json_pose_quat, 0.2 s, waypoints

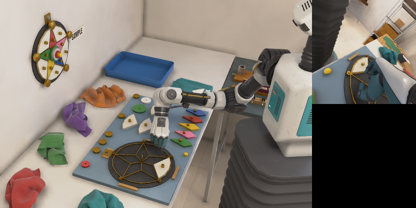R 375 -284 874, 1 2 -100, 17 99 2, 16, tips 17 25 107, 17 69 108, 6 44 74, -10 41 63, -22 40 57. Base. Camera 621 958 1938, -14 -82 -55, -99 13 5
{"arm": {"position": [0.375, -0.284, 0.874], "rotation": [0.002, 0.085, 0.996, 0.011], "gripper": 0.016, "thumb": [0.017, 0.025, 0.107], "index": [0.017, 0.069, 0.108], "middle": [0.006, 0.044, 0.074], "ring": [-0.010, 0.041, 0.063], "little": [-0.022, 0.040, 0.057]}, "base": [0.000, 0.000, 0.000]}

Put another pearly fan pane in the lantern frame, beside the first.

{"arm": {"position": [0.357, -0.401, 0.872], "rotation": [0.001, -0.020, 1.000, 0.003], "ring": [-0.010, 0.041, 0.066], "little": [-0.021, 0.040, 0.059]}}
